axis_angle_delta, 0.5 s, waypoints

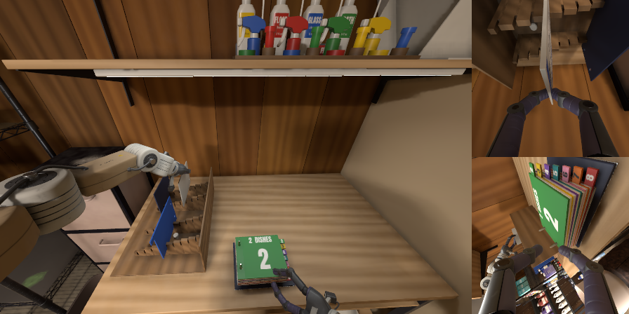R 306 -134 930, 71 60 -37, -53 11 -84, 25, tips 0 -20 146, 0 21 147. L 701 227 1046, 72 0 -70, 0 100 0, 0, tips 0 7 145, 0 -6 146. Base. Head -2 32. Camera 103 -4 1502, 85 -3 -53, -3 -100 0

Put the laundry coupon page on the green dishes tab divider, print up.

right position: 2.1 1.9 6.0; rotation: 0.90 0.38 0.23 44.3; gripper: 2.5; thumb: 0.0 0.0 0.0; index: 0.0 -0.1 -0.1
left position: -7.1 -1.8 8.0; rotation: -0.70 -0.24 -0.67 27.6; thumb: 0.0 -2.6 -1.6; index: 0.0 3.8 -2.8
base: 0.0 0.0 0.0
head: 0.1 0.1
